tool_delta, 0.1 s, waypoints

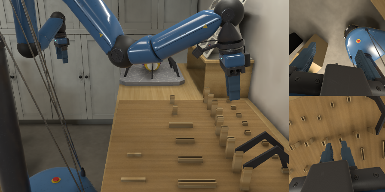R 253 294 732, 17 98 -1, -7 0 -100, 22. L -465 414 1548, 0 100 1, 54 1 -84, 94. Base. Camera 470, 0 38 92, 100 -1 0

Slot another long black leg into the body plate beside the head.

R524585507500502497500 L500499500500500500500 B500500500
